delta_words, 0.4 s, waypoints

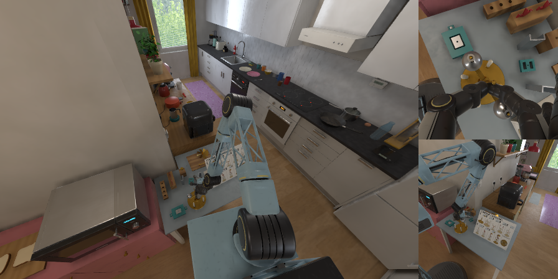R -97 1054 439, -43 90 9, 4 -8 100, 0, tips 0 -11 174, 30 114 166, 0 7 176, -30 109 169. Base. Camera 1237, 0 73 68, 100 0 0

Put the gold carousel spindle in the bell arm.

R left 2 up 1 near 1 open 27t500483502i500510492m500517503r500515489 B500500500
